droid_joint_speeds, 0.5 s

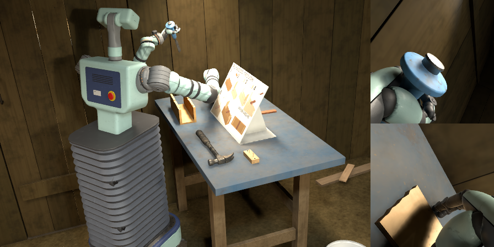R joints 59 33 -42 68 -145 62 146, 660 -143 13, 20 -17 -97, 66 75 0, 81, tips 13 -10 103, 18 89 104, 3 90 105. L joints 58 13 -21 119 14 -66 120, 542 -31 442, 48 -88 1, -80 -44 -41, 0, tips 9 -49 91, 16 -27 76, 5 -32 57. Torso joints 221. Base. Camera -1337 -1456 973, 72 55 -42, 58 -81 -8

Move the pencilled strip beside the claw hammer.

[0.00, 0.00, 0.00, -0.01, 0.00, 0.00, 0.00, 0.33, 0.000, 0.026, 0.002, 0.000, -0.024, 0.002, 0.000, -0.024, 0.000, 0.00, 0.00, 0.00, 0.00, 0.00, 0.00, 0.00, 1.00, 0.000, 0.000, 0.000, 0.000, 0.000, 0.000, 0.000, 0.000, 0.000, 0.000, 0.000, 0.000, 0.000]
